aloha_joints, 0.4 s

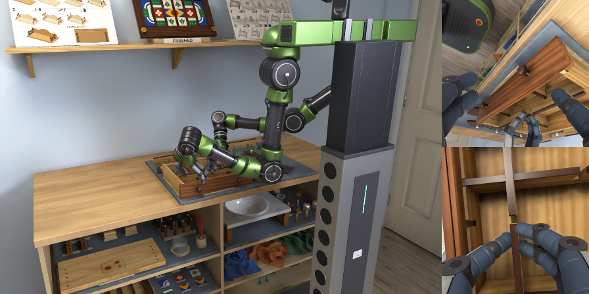R joints -53 44 50 44 -104 52, 393 358 87, -1 34 -94, 100 0 -1, 1, tips 0 -10 145, 12 8 145, -12 9 146. L joints 79 -1 124 47 -104 161, 257 503 136, 23 -40 -89, 86 51 0, 83, tips 0 50 146, 12 -50 147, -12 -49 147. Torso joints 676. Base. Camera -1008 996 723, 85 -42 -32, -44 -90 -1
[1.387, -0.022, 2.164, 0.827, -1.807, 2.813, 0.66, 0.000, 0.050, 0.146, 0.012, -0.050, 0.147, -0.012, -0.049, 0.147, -0.917, 0.762, 0.876, 0.764, -1.807, 0.906, 0.01, 0.000, -0.010, 0.145, 0.012, 0.008, 0.145, -0.012, 0.009, 0.146, 0.676, 0.000, 0.000, 0.000]

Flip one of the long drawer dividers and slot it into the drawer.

[1.387, -0.022, 2.164, 0.828, -1.808, 2.813, 0.66, 0.000, 0.051, 0.146, 0.012, -0.049, 0.146, -0.012, -0.050, 0.147, -0.917, 0.763, 0.858, 0.761, -1.795, 0.894, 0.00, 0.000, 0.017, 0.130, 0.012, -0.018, 0.129, -0.012, -0.018, 0.129, 0.676, 0.000, 0.000, 0.000]
